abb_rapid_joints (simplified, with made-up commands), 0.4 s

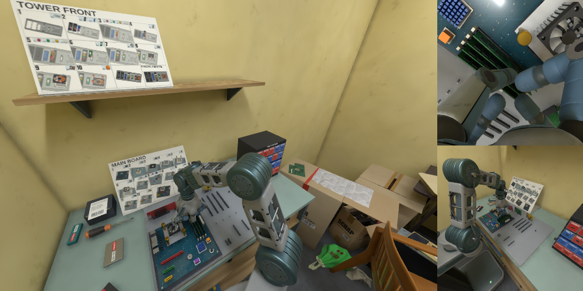R joints 66 -92 19 105 0 55 26, 466 13 90, 0 0 -100, 100 1 0, 2, tips 0 0 157, 20 0 124, 0 21 124, -21 0 125. Torso joints 587. Base. Camera 19 118 736, 76 -44 -48, -50 -87 0
MoveAbsJ [66.2,-91.8,19.2,105.4,-0.5,55.3,25.5], v10, fine, tool0;
g_MoveTo 1.8;
Set_thumb [0.0,0.0,157.5];
Set_index [20.5,0.0,124.5];
Set_middle [0.0,20.8,124.2];
Set_ring [-21.0,0.0,124.6];
Set_torso [587.4];
Set_base [0.0,0.0,0.0];

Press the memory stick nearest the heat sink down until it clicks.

MoveAbsJ [66.4,-92.2,19.7,106.2,-0.5,54.0,25.7], v20, fine, tool0;
g_MoveTo 1.5;
Set_thumb [0.0,0.2,157.4];
Set_index [20.6,0.0,124.4];
Set_middle [0.0,20.8,123.9];
Set_ring [-21.1,0.0,124.5];
